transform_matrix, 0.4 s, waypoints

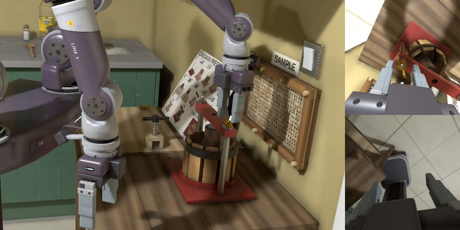R 312 -159 142, 0 0 -100, 0 -100 0, 94. L 500 228 246, 0 0 -100, -80 60 0, 40. Base. Camera 630 -905 624, -23 92 -33, 96 26 7
right matrix: 1.000 0.000 -0.002 0.312 0.000 -1.000 -0.001 -0.159 -0.002 0.001 -1.000 0.142; gripper: 0.094
left matrix: -0.601 -0.799 -0.002 0.500 -0.799 0.601 0.001 0.228 0.000 0.002 -1.000 0.246; gripper: 0.040
base: 0.000 0.000 0.000

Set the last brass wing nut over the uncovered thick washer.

right matrix: 1.000 0.000 -0.002 0.312 0.000 -1.000 -0.002 -0.160 -0.002 0.002 -1.000 0.142
left matrix: -0.440 -0.898 -0.001 0.474 -0.898 0.440 0.001 0.264 0.000 0.001 -1.000 0.259
